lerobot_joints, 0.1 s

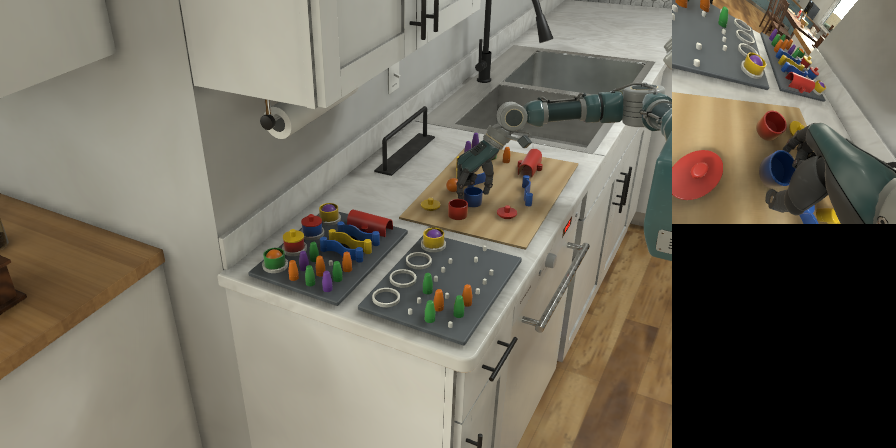R joints 69 61 -76 92 95 -51 -27, 578 -227 40, 1 0 -100, 64 77 1, 39, tips 15 10 124, 15 83 126, 6 44 74, -10 41 66, -22 39 59. Torso joints 736. Base. Camera -31 1332 955, 48 -71 -52, -84 -53 -5
{"j1.pos": 69.1, "j2.pos": 61.2, "j3.pos": -75.9, "j4.pos": 91.6, "j5.pos": 95.4, "j6.pos": -51.2, "j7.pos": -26.6, "grip.pos": 40, "thumb_x.pos": 14.7, "thumb_y.pos": 9.9, "thumb_z.pos": 124.3, "index_x.pos": 14.9, "index_y.pos": 83.3, "index_z.pos": 125.6, "middle_x.pos": 6.4, "middle_y.pos": 43.8, "middle_z.pos": 73.9, "ring_x.pos": -9.8, "ring_y.pos": 40.6, "ring_z.pos": 65.8, "little_x.pos": -21.6, "little_y.pos": 39.4, "little_z.pos": 59.4, "t1.pos": 735.6, "forward.pos": 0.0, "left.pos": 0.0, "turn_left.pos": 0.0}

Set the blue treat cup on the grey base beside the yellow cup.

{"j1.pos": 69.2, "j2.pos": 61.2, "j3.pos": -75.9, "j4.pos": 91.6, "j5.pos": 95.4, "j6.pos": -51.3, "j7.pos": -26.6, "grip.pos": 31, "thumb_x.pos": 14.7, "thumb_y.pos": 17.9, "thumb_z.pos": 124.3, "index_x.pos": 14.9, "index_y.pos": 75.3, "index_z.pos": 125.6, "middle_x.pos": 6.4, "middle_y.pos": 44.0, "middle_z.pos": 74.3, "ring_x.pos": -9.8, "ring_y.pos": 40.7, "ring_z.pos": 65.9, "little_x.pos": -21.3, "little_y.pos": 39.3, "little_z.pos": 58.8, "t1.pos": 735.6, "forward.pos": 0.0, "left.pos": 0.0, "turn_left.pos": 0.0}
